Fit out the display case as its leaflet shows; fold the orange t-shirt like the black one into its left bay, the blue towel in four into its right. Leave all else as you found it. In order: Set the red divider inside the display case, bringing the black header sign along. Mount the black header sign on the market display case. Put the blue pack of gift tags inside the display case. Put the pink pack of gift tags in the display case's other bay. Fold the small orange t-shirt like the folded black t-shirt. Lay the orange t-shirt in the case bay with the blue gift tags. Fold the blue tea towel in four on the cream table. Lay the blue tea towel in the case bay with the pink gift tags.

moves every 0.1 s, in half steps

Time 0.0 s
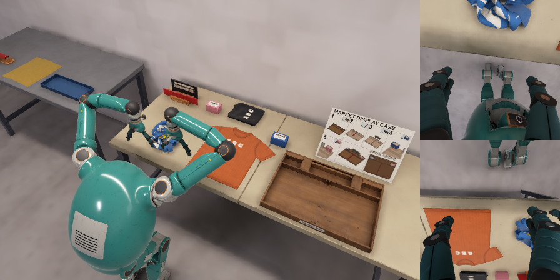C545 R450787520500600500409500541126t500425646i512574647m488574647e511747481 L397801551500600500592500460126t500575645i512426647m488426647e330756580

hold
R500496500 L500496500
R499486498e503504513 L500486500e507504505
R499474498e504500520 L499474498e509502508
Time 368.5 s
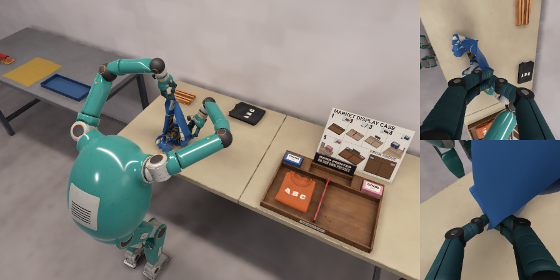C545 R464811572450585481455494589000t500491646i512505648m488507648e509758511 L442745583517594530560466573000t500504643i512497645m488494646e365714586

Rt500506499m500493499
Rt500504498m500496498
Rt500508496i500492497m500494497
Rt500512494i500488495m500491496
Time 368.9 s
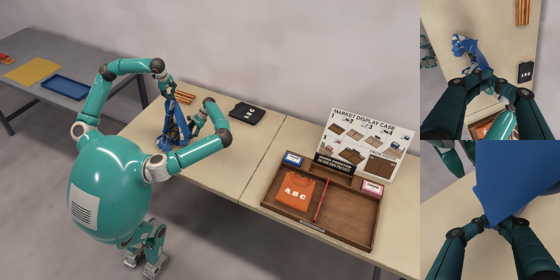C545 R464811572450585481455494589000t500492646i512503648m488504647e509758511 L442745583517594530560466573000t500504643i512497645m488494646e365714586

Rt500514493i500488494m500490495
hold
Rt500514494m500491496
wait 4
R505476497505512493500 L484492512
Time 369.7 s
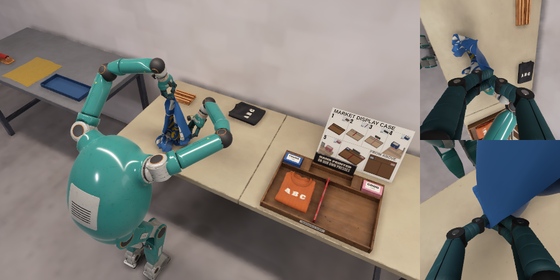C545 R464811572451585482456494590000t500493646i512503648m488504647e509758511 L442745583516594530560466572000t500504643i512497645m488494646e365714586

R510452494509522483500 L467484524501498497500
R512440493510524478500 L460480526501496497500
R510440494509524479500 L460482526501496497500
R510438497510524481500e497454471 L462482527501496497500
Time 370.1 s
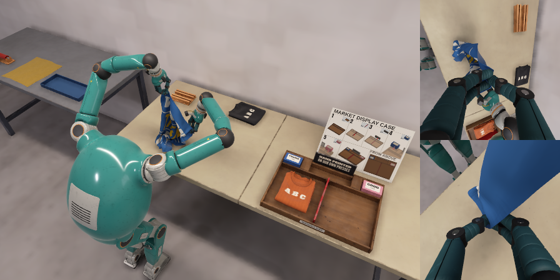C545 R467799571462593497473492596000t500493646i512503648m488504647e511750503 L433741589518593531557464574000t500504643i512497645m488494646e357713589

R506436499510524481500e495456475 L462484527502496499500
R506434499509524479500e492458479 L462482527502496499500
R506434499509524479500e491462484 L464482526501496497500
R503432501509524479500e488460488 L464482526501496497500
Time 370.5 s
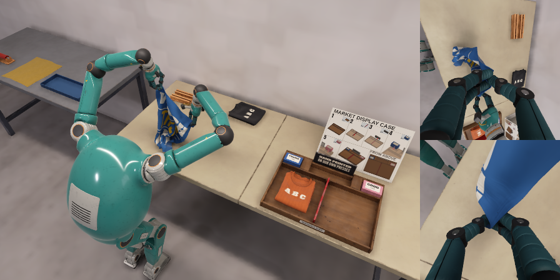C545 R468784571478597509489488599000t500493646i512503648m488504647e509740498 L425738594519593533555463575000t500504643i512497645m488494646e349713592

R501432502507524480500e486460492 L464484526502496499500
R501432502508522482500 L466486525502496499500
R499434503508522482500 L470486524501496497500
R497432506508522482500 L470484524501496497500
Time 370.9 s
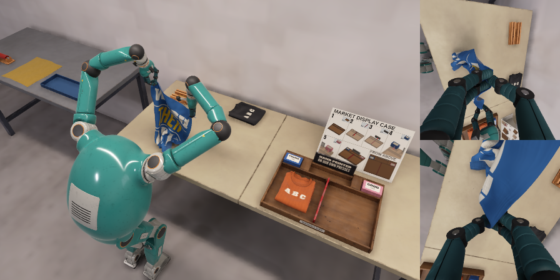C545 R469770571494598518504483598000t500493646i512503648m488504647e506732498 L418734600519592534552461576000t500504643i512497645m488494646e342713593

R495432507508520482500 L470486524
R493434508508520482500 L472488523502496499500
R493434511508522482500e467456515 L476490523501496497500
R494434513508522482500 L480490521501496497500
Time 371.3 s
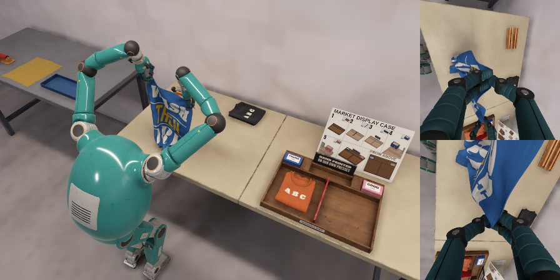C545 R468755574510597523517475595000t500493646i512503648m488504647e500724501 L412732605520592535549460577000t500504643i512497645m488494646e337714594

R494436513508520482500 L481492523
R493436516508520482500 L484492523502496499500
R494436517508520482500 L485494525501496497500
R495436519508520482500 L487494526501496497500
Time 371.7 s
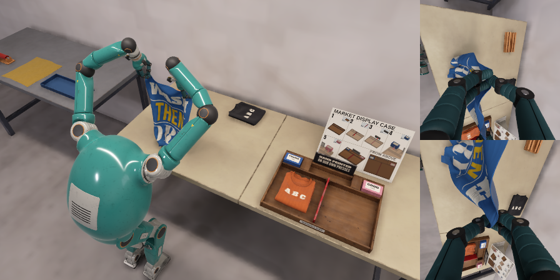C545 R467741577527593526527467590000t500493646i512503648m488504647e491716506 L408730610520591536546459579000t500504643i512497645m488494646e333714595

R496436521508520482500 L492496526
R500440523509518483500 L498494524502498499500
R504442523509516483500e453470515 L502492524502498496500e498496497
R509442523509508488500e461474509 L510486524508498493500
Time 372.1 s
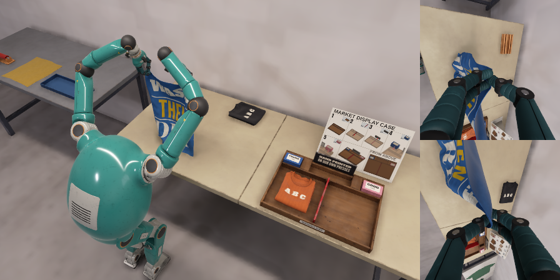C545 R468728582541587527534458584000t500493646i512503648m488504647e481709510 L408729615521590538544457579000t500504643i512497645m488494646e332715595

R510442522511500491500 L511478523510498494500
R515444526512496493500 L515468526512500493500
R517446529512496493500 L517460529512500493500
R516446532512496493500 L516452532512500493500
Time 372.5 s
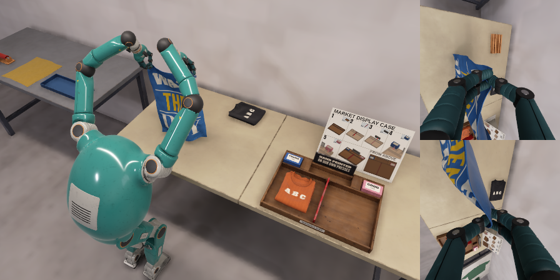C545 R471716589544583535530450581000t500493646i512503648m488504647e476706512 L411721621525586545542448575000t500504643i512497645m488494646e334713594

R517448534512496493500 L517446534513500495500
R520448535511496491500 L521438536513500495500
R524450537511496491500 L523432540512500493500
R526452540512498493500 L522426543514500492500
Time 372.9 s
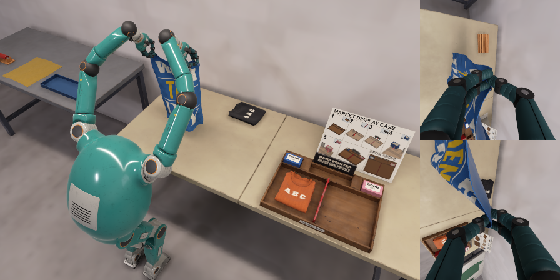C545 R475704597547577543525442577000t500493646i512503648m488504647e469704516 L416707630529580552539440570000t500504643i512497645m488494646e342709590

R525456539512498493500 L521430541512500493500
R514472524 L514454524509500495500
hold
R500498500
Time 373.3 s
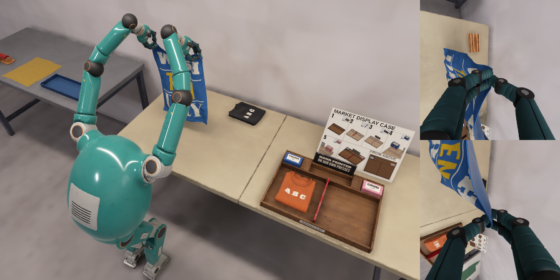C545 R478700601549574546523438575000t500493646i512503647m488504647e464704519 L418699634531577556538436567000t500504643i512497645m488494646e349707585

R500500500502500499500
hold
L500500500
hold
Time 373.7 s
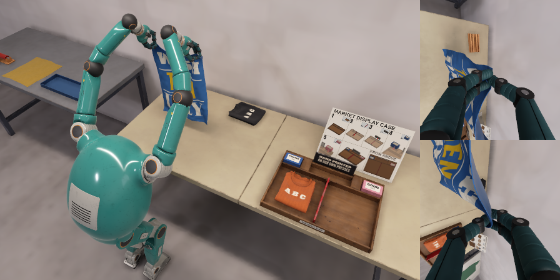C545 R478699601549574547523437574000t500493646i512503647m488504647e464704519 L418699635531576556537436567000t500504643i512497645m488494646e349707586

hold
hold
hold
hold
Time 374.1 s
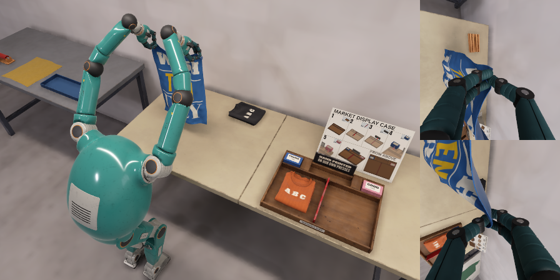C545 R478700601549574547523437575000t500493646i512503647m488504647e464704519 L418699635531576556537436567000t500504643i512497645m488494646e349707586

hold
hold
hold
hold
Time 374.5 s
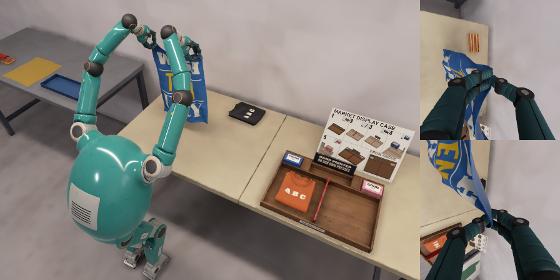C545 R478700601549574547523437575000t500493646i512503647m488504647e464704519 L418699635531576556537436567000t500504643i512497645m488494646e349707586

hold
hold
hold
hold
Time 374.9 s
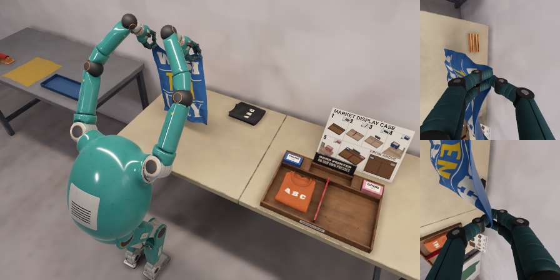C545 R478700601549574547523437575000t500493646i512503647m488504647e464704519 L418699635531576556537436567000t500504643i512497645m488494646e349707586

hold
hold
hold
hold
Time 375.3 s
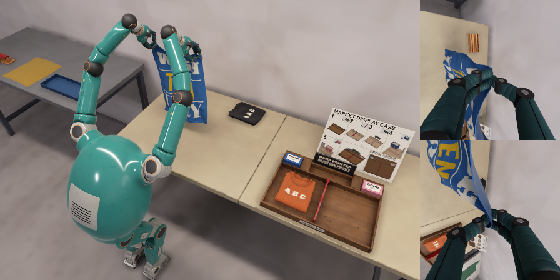C545 R478700601549574547523437575000t500493646i512503647m488504647e464704519 L418699635531576556537436567000t500504643i512497645m488494646e349707586

hold
hold
hold
hold
